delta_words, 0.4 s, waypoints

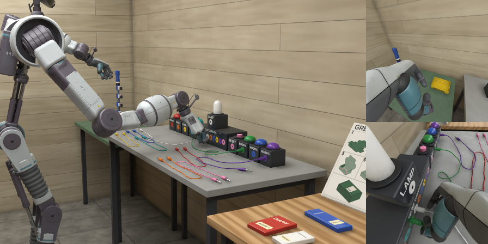R 94 524 2426, 23 80 56, 40 44 -80, 12, tips 24 35 134, 26 81 135, 8 54 92. L -490 251 3032, 43 88 -18, -39 0 -92, 10, tips 25 -36 133, 26 -80 136, 8 -54 93. Base. Camera 553, 0 17 98, 100 1 0

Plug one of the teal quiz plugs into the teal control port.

R left 2 up 11 near 6 close 1t500501499i500499500m500500500 L up 1t500500500i500500500m500500500 B500500500
